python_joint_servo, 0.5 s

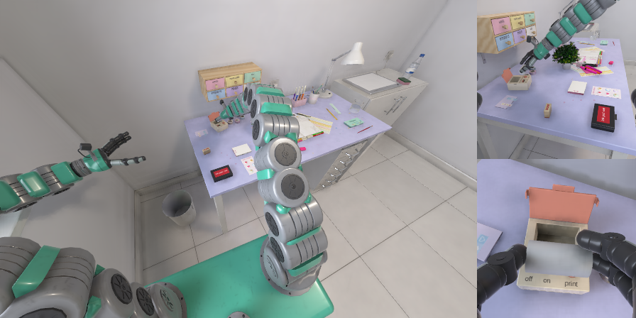R joints -2 19 10 17 60 7 -8, 926 -240 109, 73 24 -64, 41 -90 12, 46, tips 0 -33 145, 12 25 145, -12 36 147. L joints 22 11 25 28 39 24 -51, 578 199 299, 37 -93 -7, -93 -36 -9, 126, tips 0 75 145, 12 -74 147, -12 -74 147. Camera 23 -28 738, 61 -23 -76, -35 -93 0
right.servo_j([-0.036, 0.334, 0.171, 0.300, 1.049, 0.116, -0.147])
right.gripper.move(0.046)
right.move_thumb(0.000, -0.033, 0.145)
right.move_index(0.012, 0.025, 0.145)
right.move_middle(-0.012, 0.036, 0.147)
left.servo_j([0.391, 0.188, 0.433, 0.486, 0.679, 0.416, -0.884])
left.gripper.move(0.126)
left.move_thumb(0.000, 0.075, 0.145)
left.move_index(0.012, -0.074, 0.147)
left.move_middle(-0.012, -0.074, 0.147)

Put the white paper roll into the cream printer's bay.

right.servo_j([0.023, 0.372, 0.092, 0.256, 1.019, 0.129, 0.014])
right.gripper.move(0.033)
right.move_thumb(0.000, -0.029, 0.145)
right.move_index(0.012, 0.029, 0.146)
right.move_middle(-0.012, 0.029, 0.146)
